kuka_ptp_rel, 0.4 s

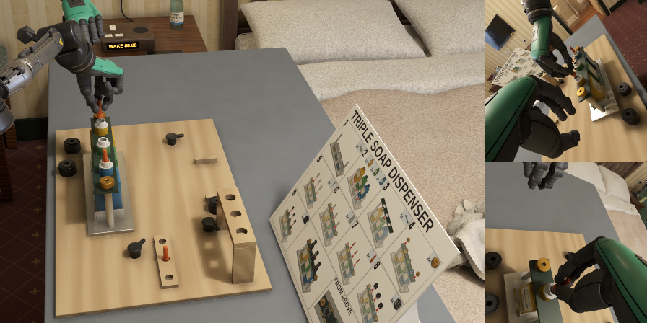R joints 135 20 -107 100 101 -48 31, 493 101 177, 0 0 -100, 64 77 0, 0, tips 15 39 124, 24 52 125, 6 56 125, -10 40 63, -21 39 57. L joints 122 83 -95 101 140 -74 -64, 472 281 202, 13 -27 -96, -16 94 -28, 20, tips 15 -29 125, 24 -64 125, 6 -64 126, -10 -40 66, -21 -39 59. Torso joints 171. Base. Camera 483 -1174 902, 20 80 -56, 98 -22 4

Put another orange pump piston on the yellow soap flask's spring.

R: PTP_REL {A1 -0.81, A2 4.44, A3 -1.46, A4 5.50, A5 -6.45, A6 7.52, A7 5.18}
R: GRIP(0.1)
L: PTP_REL {A1 -0.04, A2 0.09, A3 -0.01, A4 -0.08, A5 0.08, A6 -0.08, A7 -0.16}
L: GRIP(20.1)
